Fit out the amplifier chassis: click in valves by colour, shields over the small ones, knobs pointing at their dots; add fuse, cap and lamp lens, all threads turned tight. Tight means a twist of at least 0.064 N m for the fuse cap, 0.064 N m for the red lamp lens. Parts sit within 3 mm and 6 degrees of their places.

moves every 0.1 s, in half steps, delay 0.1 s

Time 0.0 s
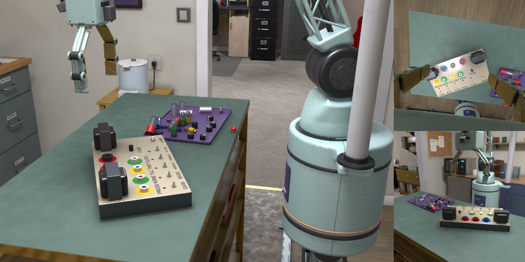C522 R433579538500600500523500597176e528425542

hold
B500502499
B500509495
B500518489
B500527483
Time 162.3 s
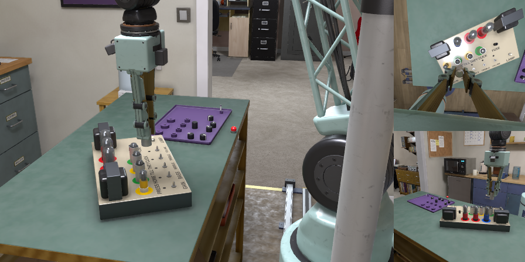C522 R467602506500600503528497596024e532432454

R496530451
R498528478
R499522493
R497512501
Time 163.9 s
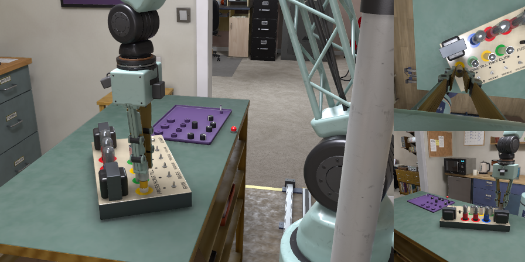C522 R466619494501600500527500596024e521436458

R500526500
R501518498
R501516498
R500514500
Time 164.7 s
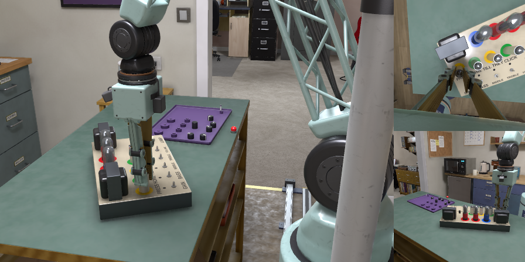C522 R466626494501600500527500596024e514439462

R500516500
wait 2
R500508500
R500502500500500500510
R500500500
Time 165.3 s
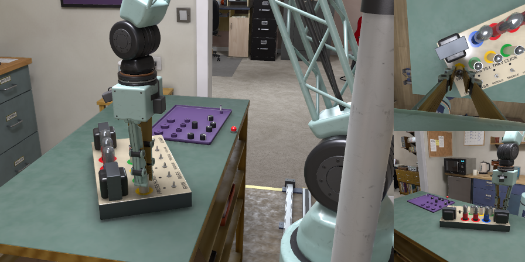C522 R466626494500600500527500596024e514439462

hold
hold
hold
hold
R500486500
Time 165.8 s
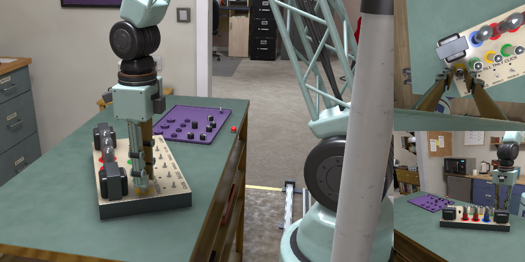C522 R466627494500600500527500596035e514439462

R500468500
R502450501
R503442510
R515448543
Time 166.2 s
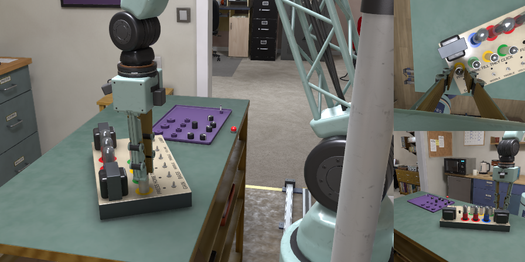C522 R466620494500600501527500596035e520436459

R526462580500498500497
R533480600498498499497
R536490603
R535498605
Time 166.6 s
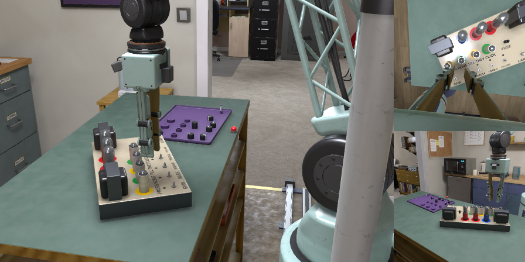C522 R471611508499600499525502597032e528435461

R536498603
R536498603
R538502604
R535504605
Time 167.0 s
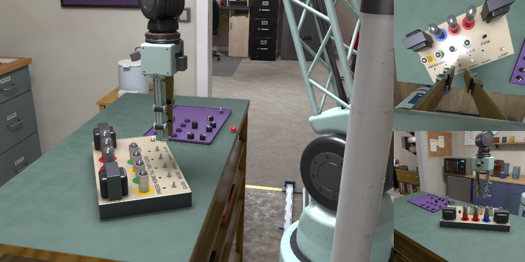C522 R479610531499600498525503597032e530437473

R535504605505498498500
R535506605
R538506604
R535508605
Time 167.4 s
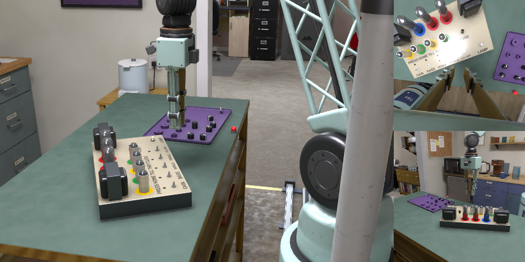C522 R485610550499600498524502597032e532441485

R535508605
R535512605505498498500
R536514603
R536514603
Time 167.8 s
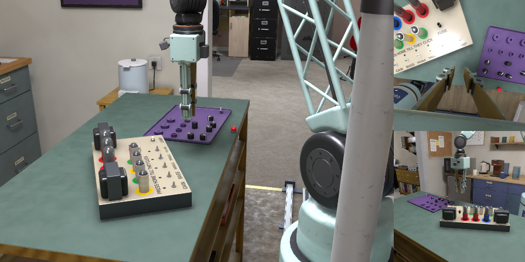C522 R493611573499600498524502597032e533447499

R535516605
R536520603
R535524600
R535530600
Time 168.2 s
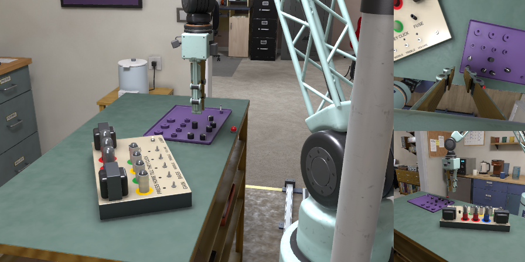C522 R502615598499600498524502597032e535455514

R534540598505498498500
R529558587
R523570570
R515568543
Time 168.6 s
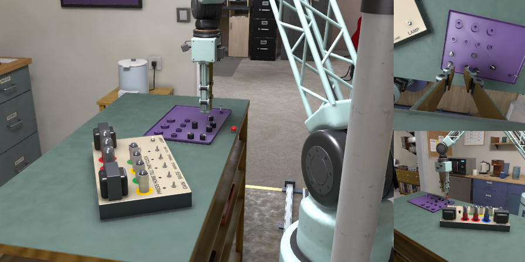C522 R509623618500600498523502597032e537467530

R508556518
R502540505
R502528501
R501514498
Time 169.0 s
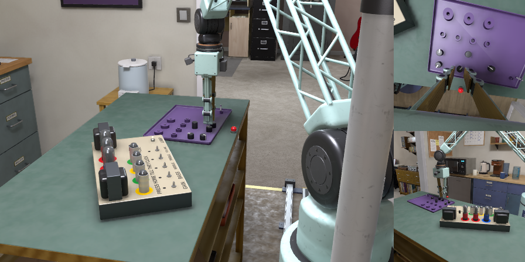C522 R511635624500600499523501597032e537475538

hold
hold
hold
hold
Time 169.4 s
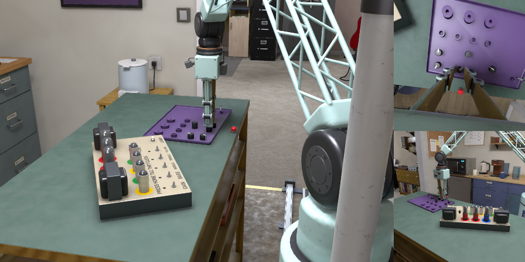C522 R512637624500600500523500597032e536475538

R499508502
R499514502
R500522500
R501522498
